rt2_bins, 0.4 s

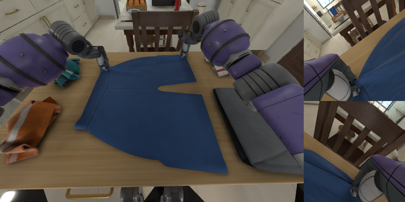R 763 -176 775, 1 0 -100, 100 2 1, 0, tips 15 47 120, 16 62 124, 3 60 124, -12 58 122. L 649 235 776, 2 0 -100, -100 -2 -2, 0, tips 17 -46 120, 19 -62 125, 4 -60 123, -12 -57 122. Base. Head 0 54. Camera 204 0 1118, 58 0 -81, 0 -100 0

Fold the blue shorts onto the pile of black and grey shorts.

0 128 128 129 128 128 128 255 128 129 128 128 128 128 128 128 128 128 128 128 128 128 127 128 128 128 255 128 127 127 128 128 128 128 129 128 128 128 128 128 128 128 128 128
